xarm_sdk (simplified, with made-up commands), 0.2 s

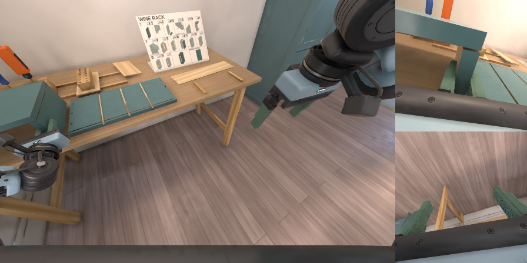R 468 -196 190, 16 6 -99, -35 94 0, 110. L 551 534 73, 87 50 2, 50 -87 5, 18. Base. Head 0 50. Camera 229 1 418, 64 0 -77, 0 -100 0
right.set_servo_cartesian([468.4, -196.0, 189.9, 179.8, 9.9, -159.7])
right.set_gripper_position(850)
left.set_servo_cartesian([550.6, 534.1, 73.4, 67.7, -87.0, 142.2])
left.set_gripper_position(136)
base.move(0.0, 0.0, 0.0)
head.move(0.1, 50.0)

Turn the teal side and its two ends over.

right.set_servo_cartesian([467.4, -196.2, 189.4, 179.7, 9.9, -159.6])
left.set_servo_cartesian([550.6, 534.0, 53.5, 8.3, -89.6, 202.1])
left.set_gripper_position(4)
base.move(-0.1, 0.0, 0.0)
